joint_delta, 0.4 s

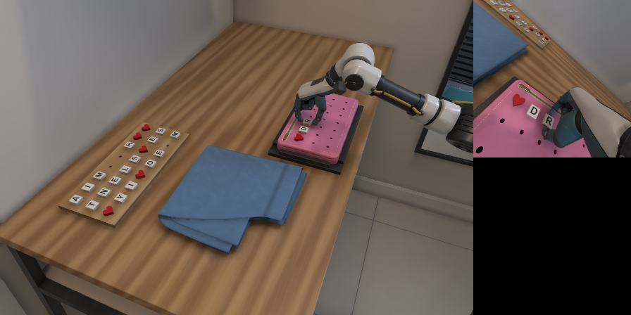R joints 32 54 82 45 -75 8, 531 -584 58, -1 0 -100, 97 -26 -1, 17, tips 15 24 125, 15 67 126, 7 45 63, -10 42 56, -22 41 51. Torso joints 259. Base. Camera 591 366 710, 12 -75 -65, -99 -15 0

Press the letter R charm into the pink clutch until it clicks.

R504500499500497499502t500499500i500503500m500499510r500498506l501498507 B500500500
